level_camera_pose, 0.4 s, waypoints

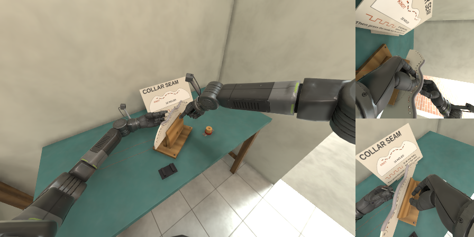R 14 383 469, -66 75 5, 41 31 86, 1, tips 15 35 124, 16 58 126, 6 44 74, -10 40 66, -21 39 60. L -74 391 507, 89 -44 -14, -37 -51 -78, 0, tips 15 -39 124, 16 -52 126, 7 -44 70, -9 -40 62, -21 -39 56. Base. Head 14 35. Camera 578, -1 65 76, 100 2 0
R503596367434575505541531586001t500500500i500500500m500500500r500500500l500500500 L481598377589456486463449422000t500500500i500500500m500500500r500500500l500500500 B500500500 E500500

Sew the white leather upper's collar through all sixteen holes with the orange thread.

R503596367433574504541531586001 L482598377591465479463449422000t501497499i500502499m500500501r500500501l501500501
